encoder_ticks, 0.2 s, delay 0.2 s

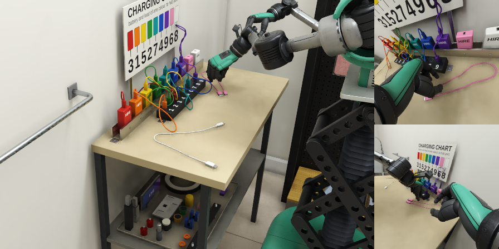R joints 8 29 21 95 90 -82 -36, 462 -303 163, 7 62 -78, 79 45 42, 7, tips 15 31 124, 15 63 126, 6 44 74, -10 40 66, -21 39 60. L joints 64 -9 -87 58 22 -85 117, 539 -114 41, 13 -15 -98, -77 -64 0, 9, tips 15 -30 124, 15 -64 126, 6 -44 75, -10 -40 66, -21 -39 60. Torso joints 308. Base. Camera 28 1398 744, 33 -80 -50, -92 -40 4
2138,2383,2292,3128,3077,1120,1636,7,15,31,124,15,63,126,6,44,74,-10,40,66,-21,39,60,2782,1950,1061,2704,2304,1085,3375,9,15,-30,124,15,-64,126,6,-44,75,-10,-40,66,-21,-39,60,308,0,0,2048

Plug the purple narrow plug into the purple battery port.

2138,2383,2292,3127,3077,1120,1636,7,15,31,124,15,63,125,6,44,74,-10,40,66,-21,39,60,2759,1935,1053,2661,2289,1123,3382,8,15,-30,124,15,-64,126,6,-43,74,-10,-40,66,-21,-39,60,309,0,0,2048
